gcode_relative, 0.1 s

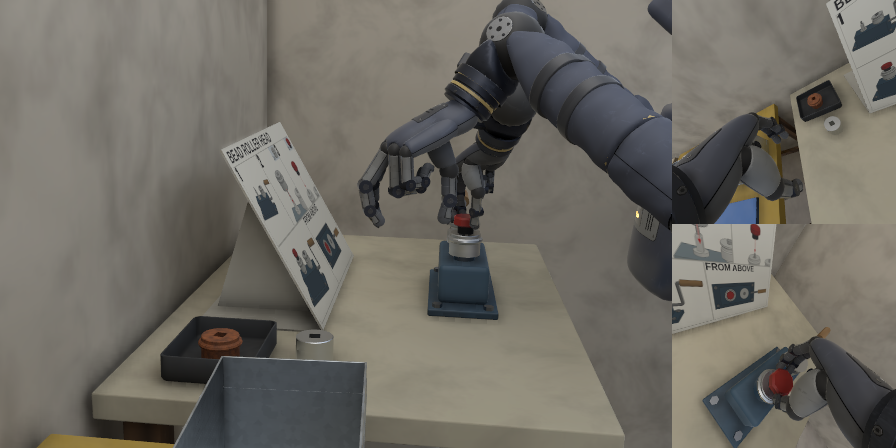R 402 -19 945, 0 0 -100, 38 -92 0, 33, tips 10 22 124, 25 69 125, 6 72 125, -10 43 56, -22 42 51. L 483 329 1022, 0 0 -100, -97 -24 0, 64, tips 15 -7 124, 23 -86 126, 6 -87 126, -10 -41 66, -21 -39 60. Camera 465 1237 1215, 11 -97 -22, -99 -12 2

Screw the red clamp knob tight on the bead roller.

T1 G91 G1 X0.0 Y0.0 Z0.0 A0.0 B0.0 C0.0 S18.4
T1 M100 (thumb) -7.0 -15.0 8.0
T1 M100 (index) 1.9 8.0 3.0
T1 M100 (middle) 0.3 8.0 4.0
T2 G91 G1 X0.0 Y0.0 Z0.0 A0.0 B0.0 C0.0 S64.1
